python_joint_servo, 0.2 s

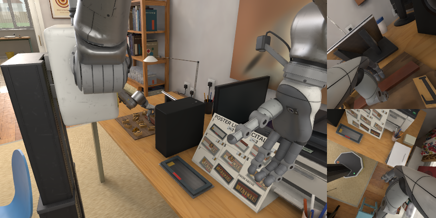R joints -4 145 -36 111 -39 63 163, 278 -502 527, -79 1 -61, 61 0 -79, 104, tips 9 -10 133, 25 112 135, 7 113 135, -11 113 131. L joints 7 66 -57 68 0 -5 86, 485 623 34, 0 -1 -100, -99 -15 0, 38, tips 14 -23 134, 25 -77 135, 7 -78 135, -11 -44 71. Torso joints 896. Base. Camera 30 -735 750, 34 85 -40, 93 -37 0
right.servo_j([-0.066, 2.538, -0.635, 1.943, -0.688, 1.101, 2.848])
right.gripper.move(0.104)
right.move_thumb(0.009, -0.010, 0.133)
right.move_index(0.025, 0.112, 0.135)
right.move_middle(0.007, 0.113, 0.135)
right.move_ring(-0.011, 0.113, 0.131)
left.servo_j([0.129, 1.152, -0.987, 1.187, 0.001, -0.083, 1.500])
left.gripper.move(0.038)
left.move_thumb(0.014, -0.023, 0.134)
left.move_index(0.025, -0.077, 0.135)
left.move_middle(0.007, -0.078, 0.135)
left.move_ring(-0.011, -0.044, 0.071)
torso.move(0.896)
base.move(0.000, 0.000, 0.000)

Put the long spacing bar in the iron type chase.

left.servo_j([0.126, 1.132, -0.978, 1.164, -0.004, -0.078, 1.490])
left.move_index(0.025, -0.078, 0.135)
